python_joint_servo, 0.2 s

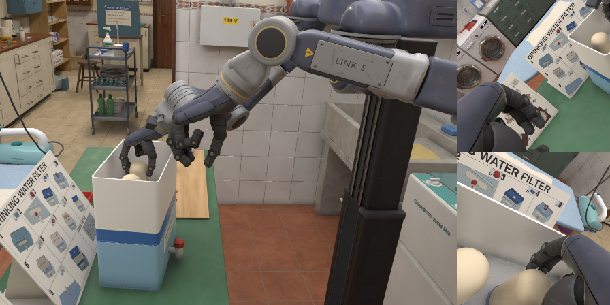R joints 6 42 -58 85 -1 -97 73, 531 -39 282, 0 1 -100, 91 -42 0, 42, tips 15 18 124, 24 75 125, 7 76 125, -10 41 57, -21 40 52. L joints 98 93 -77 118 98 -63 1, 390 325 470, 0 -1 -100, -94 35 0, 20, tips 15 -30 124, 24 -65 126, 6 -65 126, -10 -40 66, -21 -39 59. Torso joints 820. Base. Camera 418 972 740, -11 -92 -37, -99 10 6
right.servo_j([0.110, 0.729, -1.018, 1.479, -0.010, -1.695, 1.278])
right.gripper.move(0.042)
right.move_thumb(0.015, 0.018, 0.124)
right.move_index(0.024, 0.075, 0.125)
right.move_middle(0.007, 0.076, 0.125)
right.move_ring(-0.010, 0.041, 0.057)
right.move_little(-0.021, 0.040, 0.052)
left.servo_j([1.713, 1.619, -1.350, 2.065, 1.714, -1.094, 0.019])
left.gripper.move(0.020)
left.move_thumb(0.015, -0.030, 0.124)
left.move_index(0.024, -0.065, 0.126)
left.move_middle(0.006, -0.065, 0.126)
left.move_ring(-0.010, -0.040, 0.066)
left.move_little(-0.021, -0.039, 0.059)
torso.move(0.820)
base.move(0.000, 0.000, 0.000)

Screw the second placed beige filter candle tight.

right.servo_j([-0.096, 0.814, -0.890, 1.265, -0.047, -1.915, 1.640])
right.gripper.move(0.028)
right.move_thumb(0.017, 0.036, 0.121)
right.move_index(0.023, 0.066, 0.123)
right.move_middle(0.006, 0.066, 0.122)
right.move_ring(-0.011, 0.042, 0.056)
right.move_little(-0.021, 0.041, 0.051)
left.servo_j([1.711, 1.619, -1.351, 2.065, 1.713, -1.094, 0.021])
